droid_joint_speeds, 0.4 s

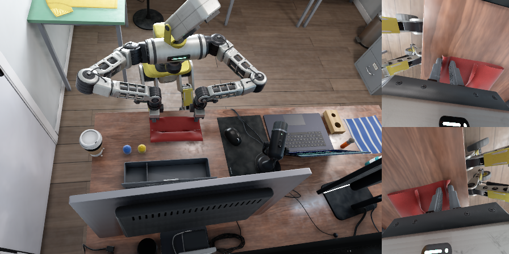R joints 113 48 -118 136 -87 72 3, 302 -162 13, 1 -1 -100, -99 17 -1, 16. L joints 90 29 -93 119 88 -87 -9, 339 58 13, 0 0 -100, 99 -16 1, 20. Torso joints 281. Base. Camera 1010 -309 1216, -45 23 -86, 26 96 12

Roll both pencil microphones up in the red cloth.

[-0.01, 0.01, 0.01, -0.07, 0.02, 0.00, -0.08, 0.93, 0.00, -0.01, 0.01, -0.09, 0.00, 0.00, -0.10, 0.96, 0.000, 0.000, 0.000, 0.000]
